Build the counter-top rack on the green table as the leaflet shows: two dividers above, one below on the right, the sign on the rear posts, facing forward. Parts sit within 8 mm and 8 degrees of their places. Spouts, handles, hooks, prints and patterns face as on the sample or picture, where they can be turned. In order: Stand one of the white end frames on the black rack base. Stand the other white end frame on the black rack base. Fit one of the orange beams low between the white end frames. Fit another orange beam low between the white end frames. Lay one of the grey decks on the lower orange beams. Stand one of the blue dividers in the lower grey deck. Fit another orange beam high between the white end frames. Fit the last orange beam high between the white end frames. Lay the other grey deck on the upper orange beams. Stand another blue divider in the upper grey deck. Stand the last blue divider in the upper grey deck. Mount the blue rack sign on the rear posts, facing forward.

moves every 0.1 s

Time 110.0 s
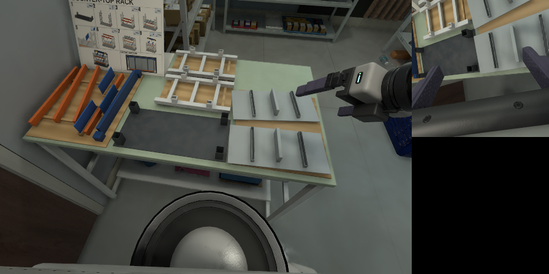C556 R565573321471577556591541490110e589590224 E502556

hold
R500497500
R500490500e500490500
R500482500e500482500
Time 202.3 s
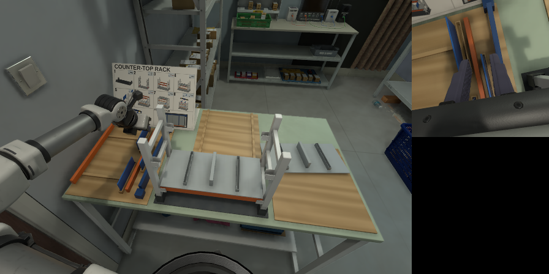C545 R444629388509583555599500484027e416563269 E498545

R495546492
R497538496499499500500
R499527500499499500500
R500516502
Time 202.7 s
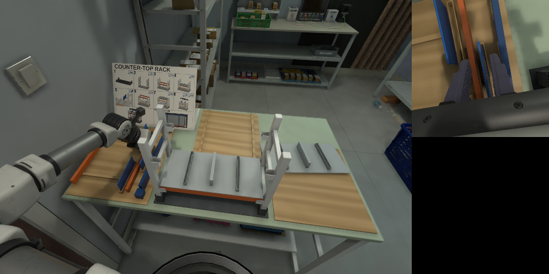C545 R443643387508584553599500486027e416570270 E498545

R500507501
R500502500
hold
hold
R500505502
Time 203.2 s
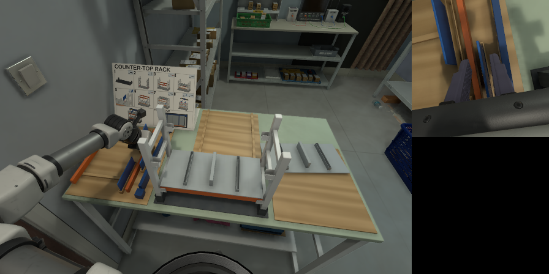C545 R443644387508584553599500486027e416571271 E498545

R500511504
R501517506
R501520506501501500500
R500519505
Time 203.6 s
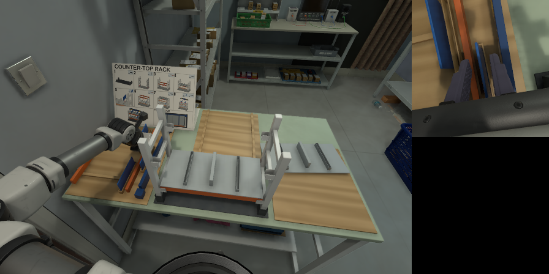C545 R443650389508584554599500485027e416575273 E498545

R500514504
R501509503
R500506502
R500503501
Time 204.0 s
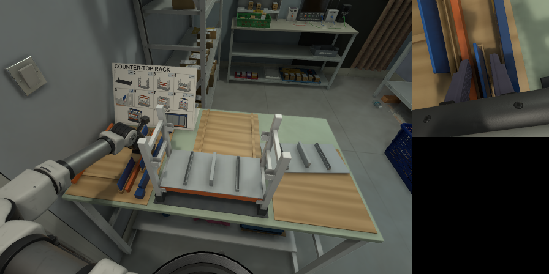C545 R443654390508584554599500485027e417578275 E498545

hold
hold
R500500500500500500473
hold
hold
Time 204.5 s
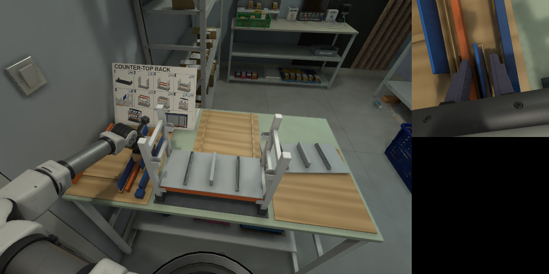C545 R443655390508584554599500485026e417578275 E498545

hold
hold
hold
R500499500
R500494500
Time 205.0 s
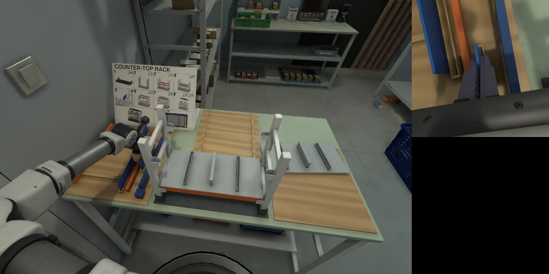C545 R443655390508584554599500485003e417578275 E498545

R500488500
R500482500
R500478500
R500468500
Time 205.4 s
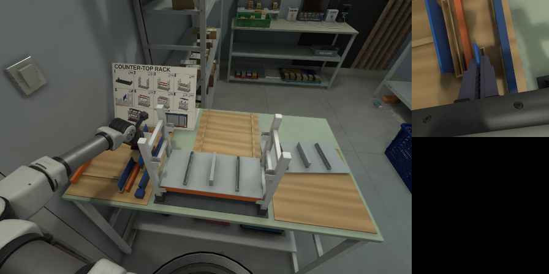C545 R443648390508584554599500485003e417575274 E498545

R501457499
R502448498499500500500
R502443497
R504441496
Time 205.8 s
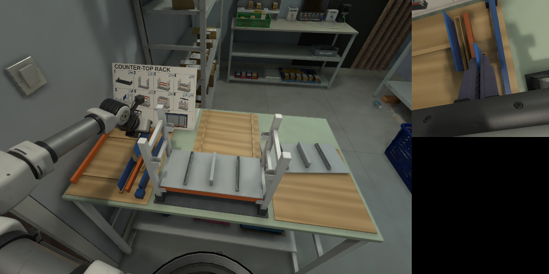C545 R443628390508584554599500485003e417564271 E498545

R505441495
R507442494
R509442492
R512443490
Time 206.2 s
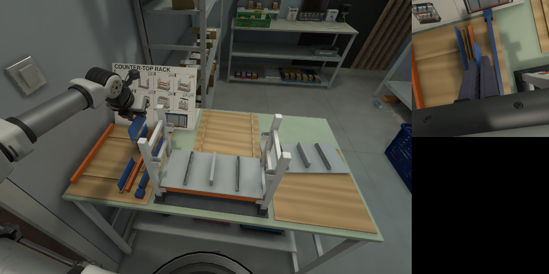C545 R446605387508584554599500485003e418552268 E498545

R515444489
R518446487e504485494
R523449485e502491496
R531456482e501497499
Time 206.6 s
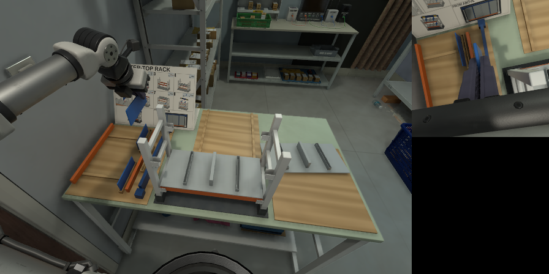C545 R453582382508584554599500485003e420545265 E498545

R538463480e502494500
R545477478e501501505
R550489478e502499506
R553504479e503498508
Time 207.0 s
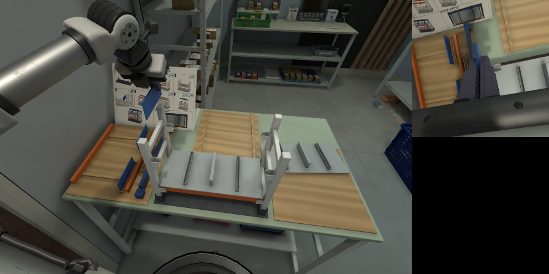C545 R470572373508584554599500485003e420544266 E498545

R553514480e502506515
R552522482e502510520
R551527484
R549530485
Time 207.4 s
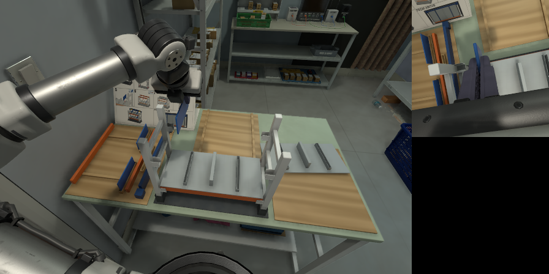C545 R491579365508584554599500486003e422545273 E498545

R548532485
R546535486e511507531
R544537488e513517539
R543539489e515517540
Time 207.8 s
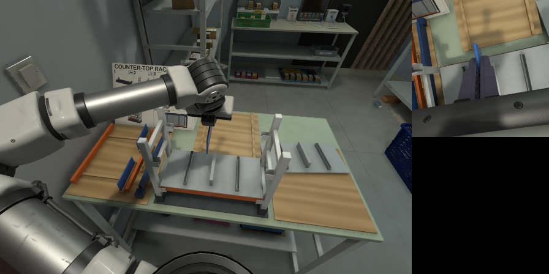C545 R510593360508584554599500485003e427547285 E498545

R542540489
R540542488
R536543489
R529542492
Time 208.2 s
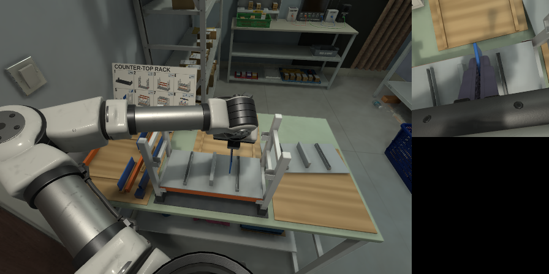C545 R527610355508584554599500485003e435551300 E498545

R521539494
R511529496
R505519498
R501508500
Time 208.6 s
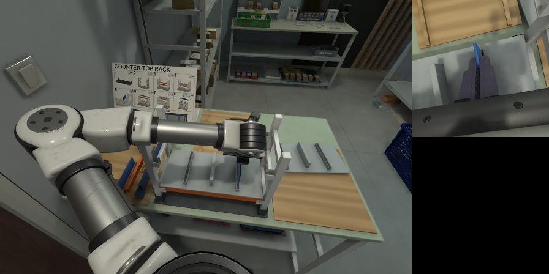C545 R533622354508584554599500485003e440557307 E498545

hold
hold
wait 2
R500500500
R500502501
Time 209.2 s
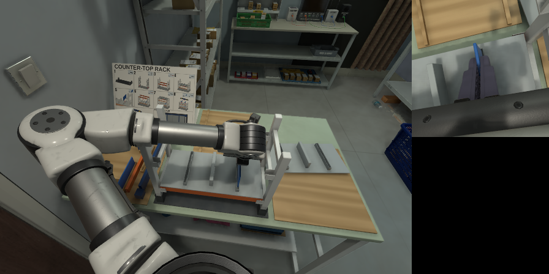C545 R533623354508584554599500485003e440557307 E498545

R500504501501499500500
R500505501
R500505500
R500505500
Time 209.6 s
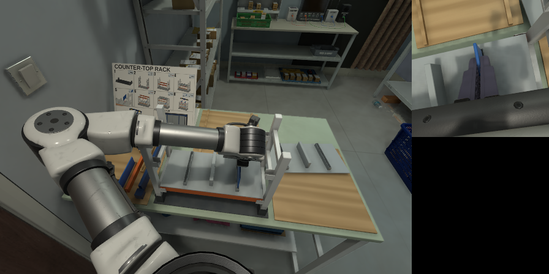C545 R533625354508583555599500486003e440558308 E498545

R500505500
R500506500
R500506500
R500505500
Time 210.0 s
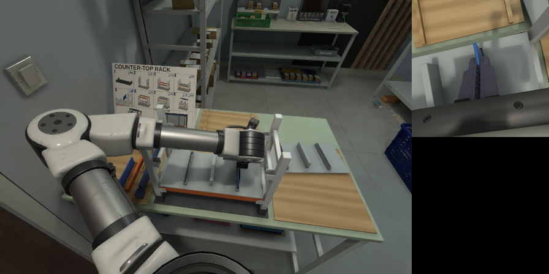C545 R533627354508584555599500486003e440560309 E498545

R500505500
R500505500
R500504500
hold
hold
R500500500
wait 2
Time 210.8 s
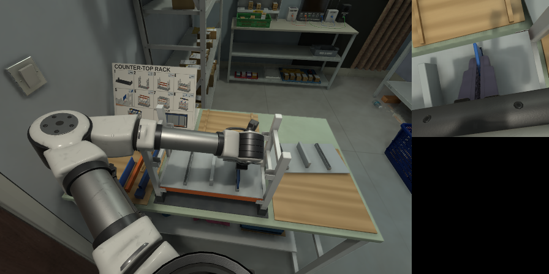C545 R533629354508584554599500486003e440561309 E498545

hold
R500500500500500500515
hold
hold
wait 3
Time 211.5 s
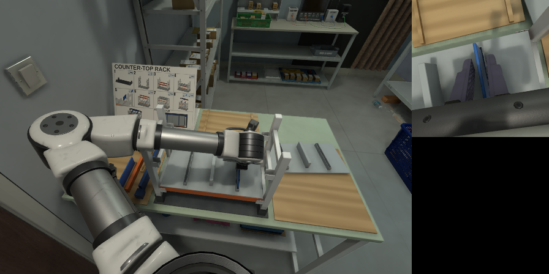C545 R533629354508584554599500486018e440561309 E498545

R500498500
R500493498
R499487495
R499481493
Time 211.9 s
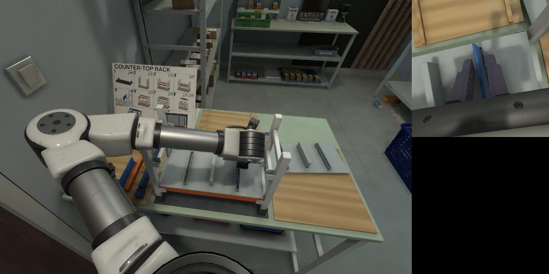C545 R533627353508584554599500486018e440559308 E498545

R497474492500500500516
R494466491
R486459492
R475456495500500501500
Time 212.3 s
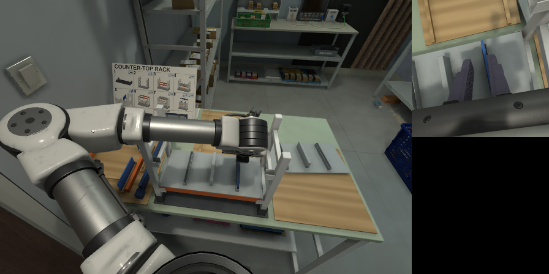C545 R530613350508583555599500486028e437552302 E498545

R464458498
R457463502500500502500
R452468505
R448474507500500502500
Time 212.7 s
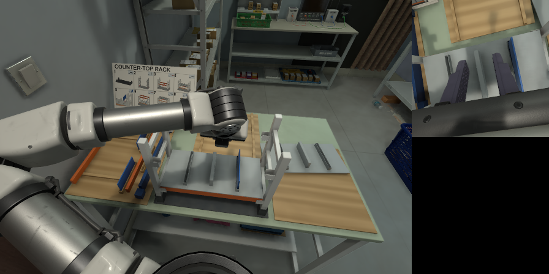C545 R513597350506584555599502486034e426548284 E498545

R445479508500500502500
R444484509500500503500
R443488510500499503500
R442492511501499503500
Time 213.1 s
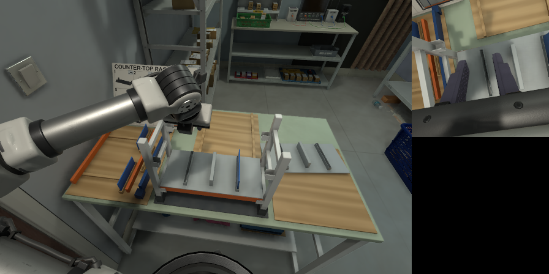C545 R494591353504584555599505486034e418552267 E498545

R442495511501500503500
R442499511500500503500
R442502512500500504500
R442506513
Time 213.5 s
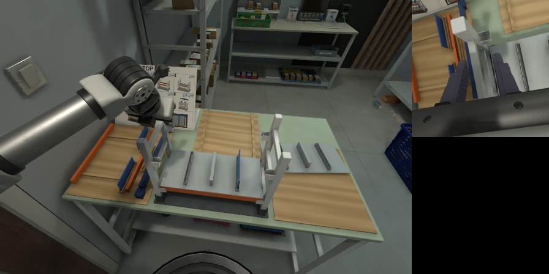C545 R467589358500583555599509486034e414558255 E498545

R443509513501499503500
R443513513501499503500
R444516514500500504500
R445520514500500504500
